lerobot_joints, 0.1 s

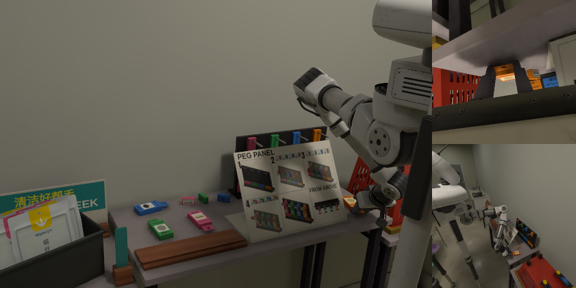R joints 21 98 138 128 153 79 39, 481 -365 18, 59 -36 -72, 52 85 0, 31. Torso joints 631. Base. Camera -145 892 702, 68 -65 -34, -68 -73 4
{"j1.pos": 20.7, "j2.pos": 98.5, "j3.pos": 138.2, "j4.pos": 128.0, "j5.pos": 153.0, "j6.pos": 78.7, "j7.pos": 38.9, "grip.pos": 28, "t1.pos": 630.9, "forward.pos": 0.0, "left.pos": 0.0, "turn_left.pos": 0.0}

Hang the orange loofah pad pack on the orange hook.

{"j1.pos": 20.3, "j2.pos": 99.3, "j3.pos": 137.3, "j4.pos": 128.6, "j5.pos": 151.8, "j6.pos": 78.8, "j7.pos": 39.0, "grip.pos": 25, "t1.pos": 631.1, "forward.pos": 0.2, "left.pos": -0.1, "turn_left.pos": 0.0}
